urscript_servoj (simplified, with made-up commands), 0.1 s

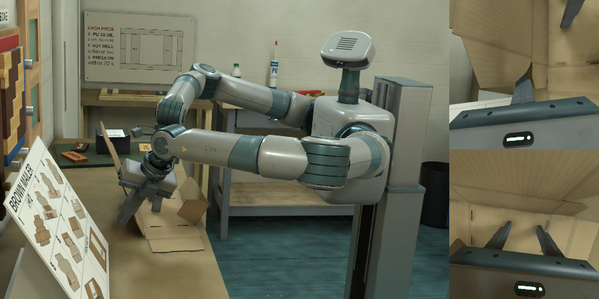R joints 107 -2 -104 77 102 -77 71, 635 128 16, 14 1 -99, 10 -100 0, 70. L joints 108 57 -107 96 101 -55 -43, 716 323 43, 41 -34 -85, -91 -25 -34, 0. Torso joints 559. Base. Camera 675 1582 551, -15 -96 -25, -99 14 6
right: servoj([1.8687, -0.0367, -1.8199, 1.3445, 1.7885, -1.3463, 1.2431])
right: rq_move(115)
left: servoj([1.8792, 1.0032, -1.8590, 1.6681, 1.7663, -0.9655, -0.7556])
left: rq_move(255)
set_torso([0.559])
set_base([0.000, 0.000, 0.0000])

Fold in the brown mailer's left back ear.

right: servoj([1.8585, -0.0374, -1.8302, 1.3505, 1.7770, -1.3346, 1.2492])
left: servoj([1.9441, 1.0623, -1.8970, 1.8155, 1.7034, -0.9933, -0.6559])
left: rq_move(254)
set_base([0.000, 0.000, -0.0005])
